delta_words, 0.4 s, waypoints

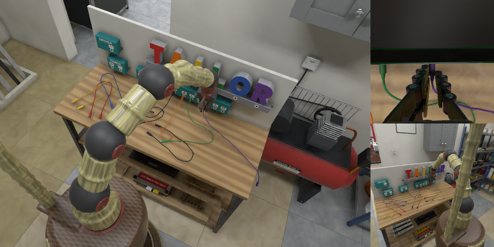R 199 1092 869, 8 98 19, 92 0 -38, 10. Base. Camera 1164, 7 82 57, 100 -9 0

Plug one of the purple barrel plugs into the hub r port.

R right 6 up 4 away 12 tipaway 0 close 10 B500500500
